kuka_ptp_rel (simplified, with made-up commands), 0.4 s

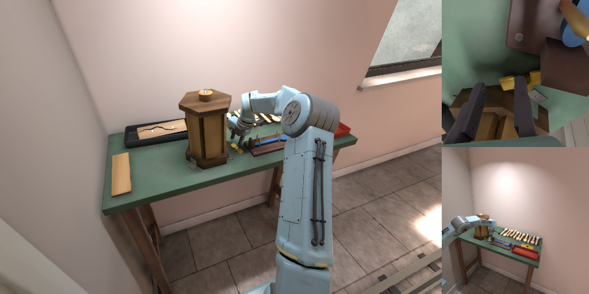R joints 37 46 32 76 -33 67 -140, 660 -173 1068, 14 14 -98, -90 -39 -19, 35. Torso joints 593. Base. Head -21 38. Camera 21 154 1593, 74 -28 -61, -35 -94 0

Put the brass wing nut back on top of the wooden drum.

PTP_REL {A1 -0.37, A2 0.95, A3 -0.27, A4 1.28, A5 0.28, A6 -2.67, A7 1.45}
